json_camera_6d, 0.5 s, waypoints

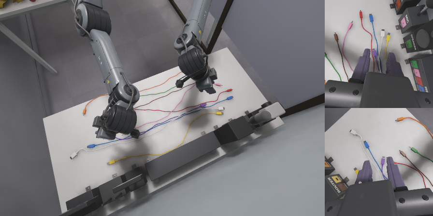R -234 75 569, -58 21 79, 13 -93 34, 32. L 209 -90 636, 56 27 78, 2 94 -34, 34. Base. Camera 794, 2 -34 -94
{"right": {"position": [-0.234, 0.075, 0.569], "rotation": [-0.802, -0.296, -0.519, 0.126, -0.933, 0.338], "gripper": 0.032}, "left": {"position": [0.209, -0.090, 0.636], "rotation": [0.828, -0.207, -0.521, 0.022, 0.941, -0.339], "gripper": 0.034}, "base": [0.000, 0.000, 0.000]}

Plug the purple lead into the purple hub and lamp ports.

{"right": {"position": [-0.236, 0.115, 0.680], "rotation": [-0.802, -0.297, -0.519, 0.126, -0.933, 0.338], "gripper": 0.032}, "left": {"position": [0.207, -0.050, 0.746], "rotation": [0.828, -0.207, -0.521, 0.022, 0.941, -0.339], "gripper": 0.034}, "base": [0.000, 0.000, 0.000]}
